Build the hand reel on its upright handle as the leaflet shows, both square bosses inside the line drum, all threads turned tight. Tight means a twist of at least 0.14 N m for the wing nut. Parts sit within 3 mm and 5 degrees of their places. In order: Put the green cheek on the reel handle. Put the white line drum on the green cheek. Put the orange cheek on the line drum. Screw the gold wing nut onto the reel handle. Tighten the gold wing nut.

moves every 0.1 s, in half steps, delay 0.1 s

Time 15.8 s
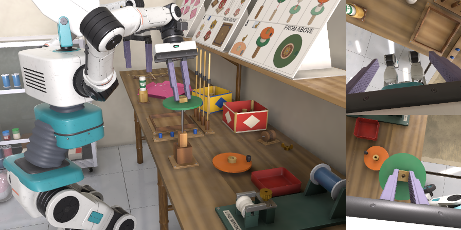C521 R504577484513591461403503476025e456519447 L459576595500600500571500430128e396522633

R499502504495502504500
R499504503
R500508500
R500510500
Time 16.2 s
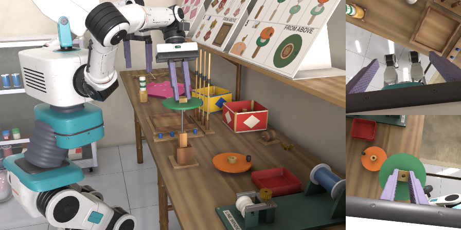C521 R503578485510590458403500477025e458518449 L459576595500600500571500430128e396522633

R500508500
R500508500
R500508500
hold
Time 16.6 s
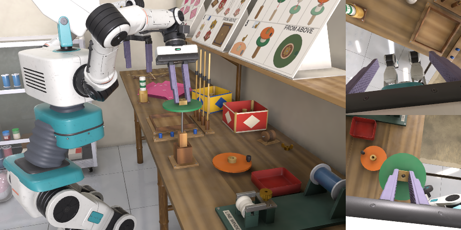C521 R503580485510590459403500477025e458518449 L459576595500600500571500430128e396522634

R500502500
hold
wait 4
R501500502
hold
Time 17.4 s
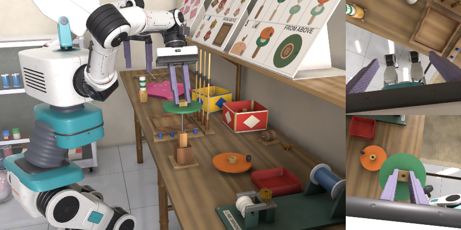C521 R503581485510590459403500477025e458519448 L459576595500600500571500430128e396522634

hold
hold
R502508499
R500518500
R500534500
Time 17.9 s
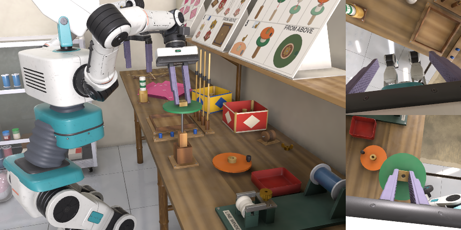C521 R504581485510590459403500477025e459519449 L459576595500600500571500430128e396522634

R500548500
R500554500
R500552500
R500542500
